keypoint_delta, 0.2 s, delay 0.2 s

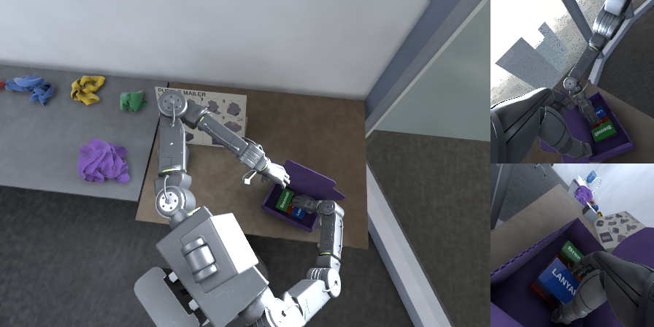R 254 1338 283, 0 100 10, -89 -5 46, 67, tips 13 -1 105, 17 79 106, 3 79 106, -11 79 102, -22 78 90. L 99 1050 316, 0 100 -1, -96 0 29, 62, tips 13 -2 105, 18 -76 105, 3 -76 105, -11 -77 102, -23 -78 91. Base. Camera 1374, -1 94 35, 100 1 0

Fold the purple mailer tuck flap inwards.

R505425495496503495493497507t500500500i500501500m500500500r500500500l500502499 L532500504506499443503496491t500497500i500503500m500502500r500504500l500504501
